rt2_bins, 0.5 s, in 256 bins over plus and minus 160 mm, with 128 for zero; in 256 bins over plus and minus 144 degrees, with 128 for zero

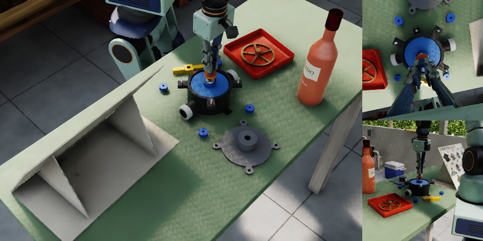R 337 -332 143, 0 -1 -100, -40 -92 1, 9. Camera 590 -1219 992, -23 60 -77, 93 36 0

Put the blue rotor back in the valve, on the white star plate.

0 128 128 121 128 128 128 255
